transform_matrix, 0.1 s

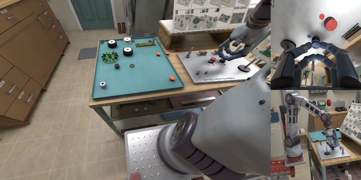R 653 -354 48, 15 -26 -95, 86 51 -1, 18, tips 19 -17 146, 18 18 146, -18 5 142, -18 -7 142. Base. Camera 318 179 317, 57 -9 -81, -16 -99 0
matrix: -0.488 0.860 0.151 0.653 0.818 0.511 -0.265 -0.354 -0.305 -0.005 -0.952 0.048; gripper: 0.018; thumb: 0.019 -0.017 0.146; index: 0.018 0.018 0.146; middle: -0.018 0.005 0.142; ring: -0.018 -0.007 0.142
base: 0.000 0.000 0.000

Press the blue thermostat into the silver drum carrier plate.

matrix: -0.488 0.860 0.151 0.653 0.818 0.511 -0.264 -0.354 -0.304 -0.006 -0.953 0.039; gripper: 0.003; thumb: 0.019 -0.005 0.141; index: 0.018 -0.002 0.138; middle: -0.018 -0.003 0.138; ring: -0.018 0.001 0.139
